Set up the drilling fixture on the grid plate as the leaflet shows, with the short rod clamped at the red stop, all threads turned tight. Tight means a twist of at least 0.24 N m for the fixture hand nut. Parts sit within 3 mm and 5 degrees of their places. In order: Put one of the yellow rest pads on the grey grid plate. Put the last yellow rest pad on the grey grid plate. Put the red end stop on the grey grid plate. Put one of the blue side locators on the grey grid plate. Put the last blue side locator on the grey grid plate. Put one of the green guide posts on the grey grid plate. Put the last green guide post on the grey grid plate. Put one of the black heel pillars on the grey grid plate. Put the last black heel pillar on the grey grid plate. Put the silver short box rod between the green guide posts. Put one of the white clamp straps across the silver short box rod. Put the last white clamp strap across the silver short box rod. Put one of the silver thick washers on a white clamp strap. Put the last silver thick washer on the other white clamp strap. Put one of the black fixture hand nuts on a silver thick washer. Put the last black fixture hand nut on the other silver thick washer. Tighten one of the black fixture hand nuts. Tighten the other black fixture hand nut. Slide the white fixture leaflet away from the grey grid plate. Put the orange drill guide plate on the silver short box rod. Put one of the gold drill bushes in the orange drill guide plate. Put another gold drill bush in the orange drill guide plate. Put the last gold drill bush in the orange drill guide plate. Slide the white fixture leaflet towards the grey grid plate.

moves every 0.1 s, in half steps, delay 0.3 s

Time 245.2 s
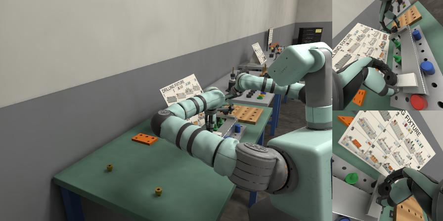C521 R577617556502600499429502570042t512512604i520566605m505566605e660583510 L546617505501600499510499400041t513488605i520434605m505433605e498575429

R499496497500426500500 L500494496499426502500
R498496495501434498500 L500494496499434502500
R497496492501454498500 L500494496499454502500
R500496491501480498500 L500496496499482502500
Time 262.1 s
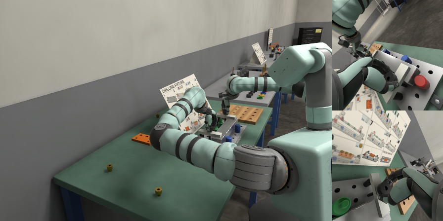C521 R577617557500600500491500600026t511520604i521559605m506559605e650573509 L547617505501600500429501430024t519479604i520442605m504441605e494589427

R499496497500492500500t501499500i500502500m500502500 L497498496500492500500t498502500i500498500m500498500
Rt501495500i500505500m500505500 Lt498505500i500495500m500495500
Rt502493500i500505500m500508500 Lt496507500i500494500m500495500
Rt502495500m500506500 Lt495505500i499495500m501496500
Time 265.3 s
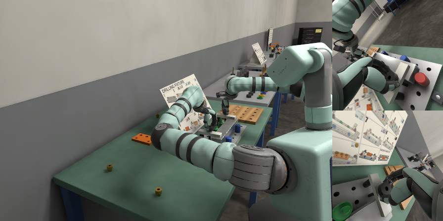C521 R576617557500600499501501600025t507521604i521558605m506559605e648572509 L546617505500600500422500437025t520480604i520441605m504442604e496589428

R504494497501536498500t518535484i496485495 L505498494499538502500t490466485i498520494
R505494496500534500500 L505498491499536502500
R505494496500530500500t520536484 L505498491499532502500t489467485
R505494496500522500500 L506498489499522502500
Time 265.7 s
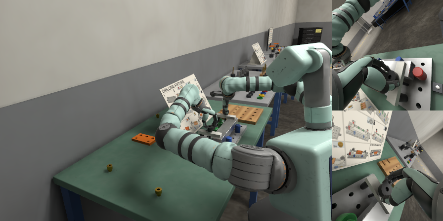C521 R576617557500600500531500595024t503521603i522556605m506559605e641570508 L546617506500600501407501463024t521479604i519440605m503444604e499591432

R505494496500512500500t521536483i496484494 L506498489500512500500
Lt488467484i499521493
hold
Rt522537482 Lt487467484
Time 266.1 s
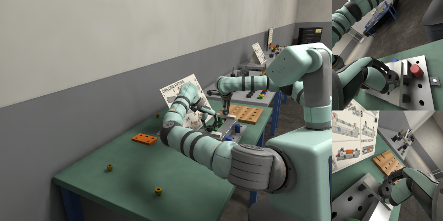C521 R576617557500600500547500588024t504521603i521556605m506559605e636569506 L546617506500600500402500480024t520479604i518439605m503444604e503590435

Rt513520495i498492498m499490497 Lt496482495i500511498m501507498
Rt499500500i500499500m500499500 Lt503500500i501500500m500501500
Rt499499500i500501500m500501500 Lt503500500i500499500m500499500
Rt500499500i500501500m500502500 Lt502501500i500498500m500498500
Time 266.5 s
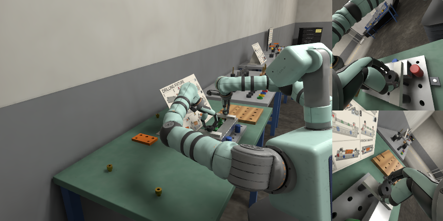C521 R576617557500600500547500588025t505520604i521556605m506559605e636569506 L546617506501600501402501480025t517479604i518440605m503444604e503590435

Rt501499500i500502500m500502500 Lt501501500i500498500m500497500
Rt501498500i500502500m500503500 Lt501501499i500497500m500497500
Rt504491500i499509500m500508500 Lt498508500i501493500m501492500
Rt506493500i499510500 Lt495508500i501495500m503491500
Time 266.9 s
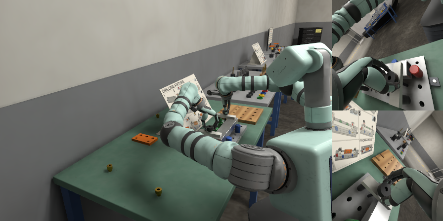C521 R577617557500600500548500588029t504518604i522559605m506561605e635569506 L546617505500600500402500482030t519482604i518438605m502442605e504591435

Rt506495501i498508500m499504500 Lt495505500i501498500m503494500
Rt505499500i499501500m499500500 Lt496501500i501501500m502498500
Lt497499500
Rt502501500
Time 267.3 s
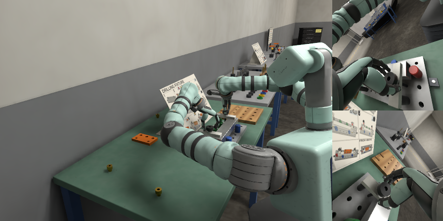C521 R577617557500600500548500588044t508511604i521568605m506568605e635569506 L546617505500600500402500482044t517489604i519432605m504433605e504591435

hold
hold
R501496498500496500500i500499500m500499500
R501496498500492500500
R502498496502484501500
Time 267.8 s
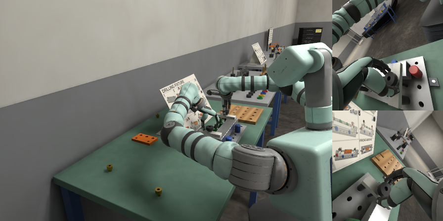C521 R577617557500600500548500588044t512511604i520567605m505567605e635569506 L546617505500600500402500482043t513489604i520433605m505433605e504591435

R502496496502478501500e516500504
R502496496500480500500t500501500
R502496496500486500500
hold
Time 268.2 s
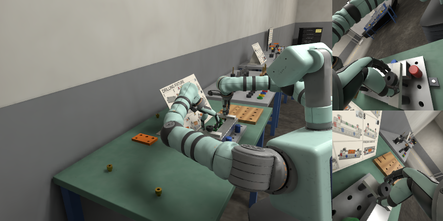C521 R576617557500600500542500591043t512512604i520567605m505566605e637570507 L546617505500600500402500482043t513489604i520433605m505433605e504591436

hold
hold
hold
Rt500505500i500494500m500494500
Rt500511500i500489500m500489500
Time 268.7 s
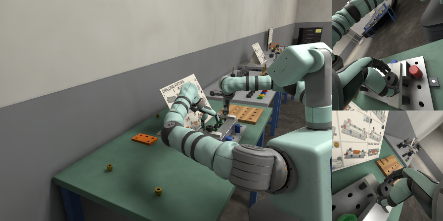C521 R577617557500600500532500595042t512512604i520567605m505566605e640569507 L546617505500600500402500482043t513489604i520433605m505433605e504591435

Rt500512500i500488500m500488500
Rt500503500i499500500m500500499
Rt501513496i499496498m500496497
Rt503527491i498489496m499489495
Rt504535485i498483494m499484493
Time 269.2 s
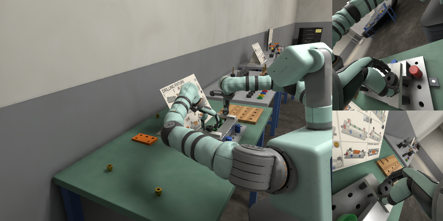C521 R577617557500600500532500595030t512517605i521559606m505559606e640569507 L546617505500600500402500482043t513489604i520433605m505433605e504590435

Rt504533486
Rt504535485i498481494m500482493
R503496499500502500500
R503496499500506500500
R501496498500514500500
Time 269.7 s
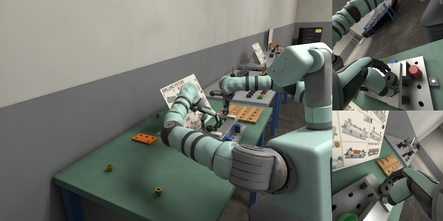C521 R576617557500600500532500595027t513520604i520559605m505559604e640569507 L546617505500600500402500482043t513489604i520433605m505433605e504591435

R501496498500522500500
R501496498500530500500t503529489i497486496m499486495
R502496496501534498500t504527491i497488497m499487496
R504496497501536498500t506531488i497486496m499484494
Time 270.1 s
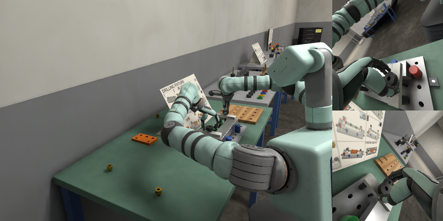C521 R576617557500600500540501592027t512519604i521558605m506559605e638569507 L546617505500600500402500482043t513489604i520433605m505433605e504590435

R505496496500536500500t509534486i497484495m499482493
R505496496500536500500t512535485m498481492
R505496494500538500500
R506496492502538501500t515535485m497480492
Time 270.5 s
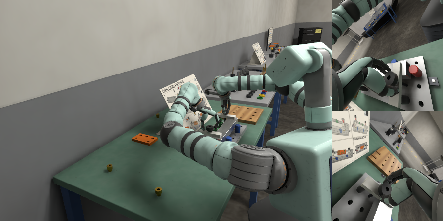C521 R576617557500600500559500581026t507520604i521557605m506560605e631568505 L546617505500600500402500482043t513489604i520433605m505433605e504590435

R506496492500534500500
R506496492500530500500t518535485m498480491
R507496490500522500500
R508496489500512500500
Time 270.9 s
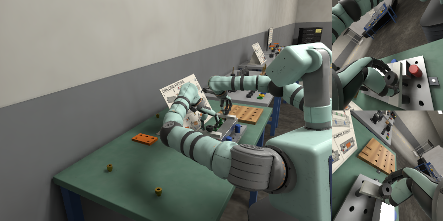C521 R576617558500600500578500562025t504521603i521555605m507560605e622569502 L546618505500600500402500482043t513489604i520433605m505433605e504590435

Rt520535484m497479491
hold
R507496490
Rt520535483i496486494
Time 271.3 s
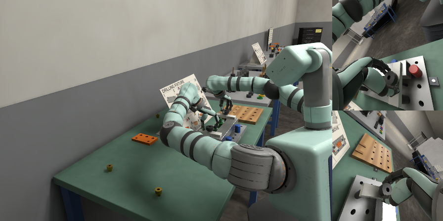C521 R576617558500600500586500551024t504521603i521555605m508560605e616571499 L546618505500600500402500482043t513489604i520433605m505433605e504590435

hold
Rt511519495i498493498m498489496
Rt497500500i500499500m500499500
Rt497499500i500501500m500501500
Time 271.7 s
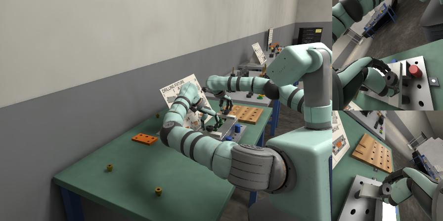C521 R576617558500600500586500551025t508520604i521555605m507560605e616571499 L546617505500600500402500482043t513489604i520433605m505433605e504590435

Rt498499500i500501500m500501500
Rt499499499i500502500m500502500
Rt500498499i499502500m500502500
Rt502492500i499508500m500507500
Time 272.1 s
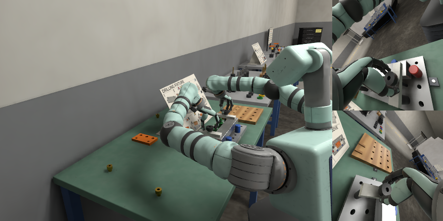C521 R576617558500600500587500550029t506518604i522557605m507562606e616571499 L546617505500600500402500482043t513489604i520433605m505433605e504590435

Rt505493501i499509500m499506500
Rt505496501i498507500m499503500
Rt504499500i499502500m499499499
Ri499500500
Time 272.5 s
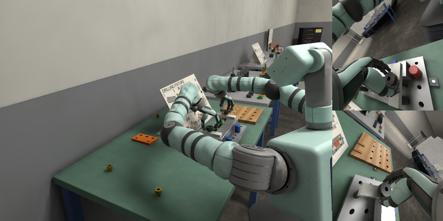C521 R576617557500600500587500549039t507514604i522563605m507567606e616572499 L547617505500600500402500482043t513489604i520433605m505433605e504590435

Rt502501500m500499500
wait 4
R505498494
hold
hold
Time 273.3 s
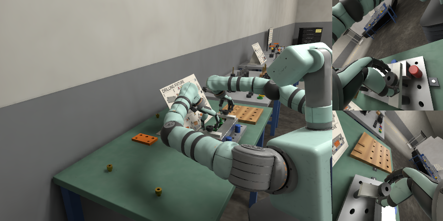C521 R576617557500600500587500549043t513512604i520567605m506567605e615572499 L546617505500600500402500482043t513489604i520433605m505433605e504591435

hold
Rt500497500i500503500m500503500 L501496498t500503500i500497500m501497500
R503494495 L501494498
hold
R505494496
R504494497 L502494496
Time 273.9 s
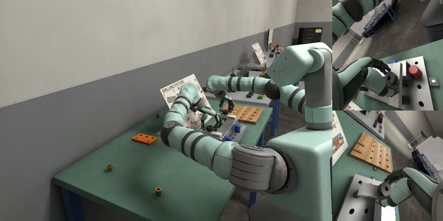C521 R577617557500600500587500549043t513512604i520567605m506567605e616571499 L546617505500600500402500482043t513489604i520433605m505433605e504590436

R505490496 L500490496
R508472493 L497474494500498500500
R514452494 L491458491500494500500
R528446494498492504500 L475458478500488500500
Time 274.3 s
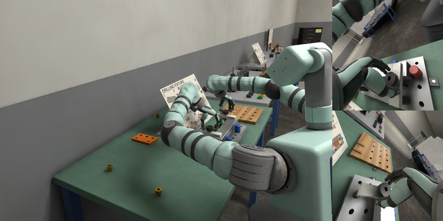C521 R577617557500600500587500549048t513509604i520570605m506570605e616571499 L546617505500600500402500482048t513491604i520430605m506430605e504590436

R538450493495484504500 L463468467500480500500
R538456493493476505500 L463478467500472500500
R534462495492470507500 L467484472500468500500
R535464498492468507500 L470486475500464500500
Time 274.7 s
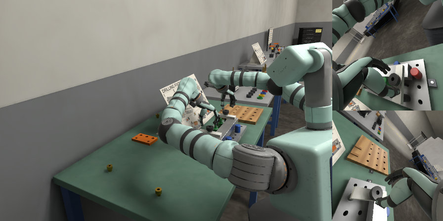C521 R580609557499600500586501552048t513509604i520570605m506570605e621566500 L543610503500600500403500477048t513491604i520430605m506430605e501587433

R535460498491468509500 L468484474498464499500
R539456495491466509500 L464484470498464499500
R543452495492466507500 L461484466500464500500
R543450495492468507500 L459482465500464500500
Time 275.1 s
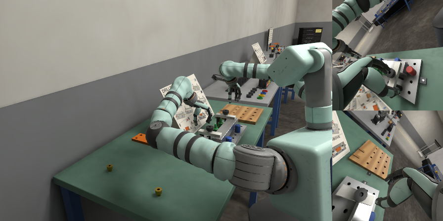C521 R587600556495600494572508568049t513509604i520570605m506570605e637560504 L536606497500600501411500454048t513491604i520430605m506430605e491585423

R545448496490468506500 L457482466499464502500
R545448496491468504500 L453484464497464501500
R545450496489468503500 L454484463498464499500
R542452497489466503500 L456484463500464500500
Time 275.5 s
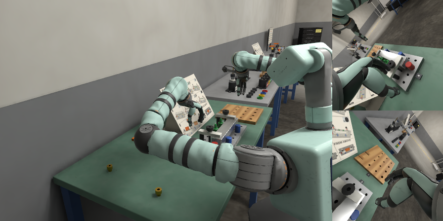C521 R596590556492599486552516584049t513509604i520570605m506570605e652557504 L527603490500600501428500431048t513491604i520430605m506430605e484582411

R538456497489466503500 L458484467500464500500
R535460498490468502500 L462484469500464500500
R531464496490470502500 L466486471500464500500
R531468496490474502500 L466488474500464500500
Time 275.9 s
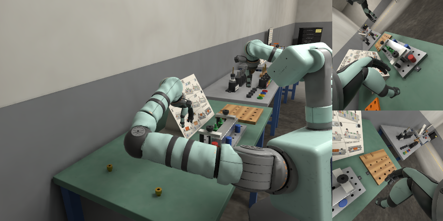C521 R605580555494597477528524593049t513509604i520570605m506570605e661556503 L517600482500600500450500414048t513491604i520430605m506430605e479578398

R531470496493478501500 L468490474500464500500
R527480496496484500500 L469490473498468499500
R522490496497490501500 L467492472498474499500
R514496498 L468500474499482502500
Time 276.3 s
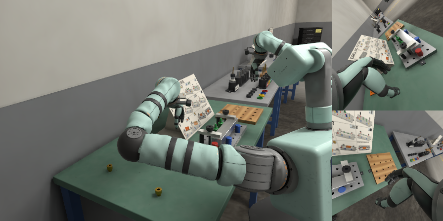C521 R613572554499595468506532595049t513509604i520570605m506570605e664555502 L508598476500600500476500403048t513491604i520430605m506430605e477574387

L475508478499488502500
L487506486500492500500
hold
hold
